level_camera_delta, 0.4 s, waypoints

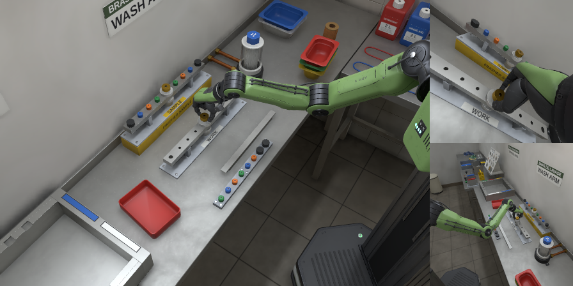R -22 1086 980, 0 100 0, -83 0 56, 19, tips 18 23 124, 15 69 125, 7 45 69, -10 42 61. Base. Camera 1183, 1 79 62, 100 -1 0

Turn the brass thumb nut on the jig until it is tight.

R500500500500500501493t478506500i519494500m500500499r500500499 B499500499
